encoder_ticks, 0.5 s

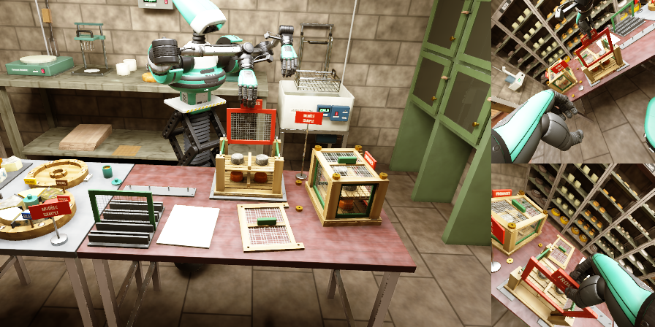R joints 115 30 -98 107 72 -101 109, 484 -84 340, 3 -1 -100, 81 -59 3, 3, tips 15 35 124, 21 54 126, 4 53 125, -12 50 122, -27 50 109. L joints 116 104 -83 132 110 -79 -5, 323 307 384, 0 0 -100, -79 61 0, 32, tips 15 -24 124, 21 -70 125, 4 -70 125, -13 -71 122, -28 -73 109. Torso joints 322. Base. Camera 1419 -1028 766, -63 62 -47, 69 72 3
3352,2393,929,3271,2866,904,3288,3,15,35,124,21,54,126,4,53,125,-12,50,122,-27,50,109,3367,3228,1106,3551,3303,1153,1990,32,15,-24,124,21,-70,125,4,-70,125,-13,-71,122,-28,-73,109,322,0,0,2048

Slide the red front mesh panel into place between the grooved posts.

3267,2393,868,3282,2785,969,3341,0,15,49,120,21,45,122,4,50,124,-12,47,120,-28,51,109,3366,3230,1105,3552,3302,1154,1989,32,15,-24,124,21,-71,125,4,-70,125,-13,-70,122,-28,-72,109,323,0,0,2048
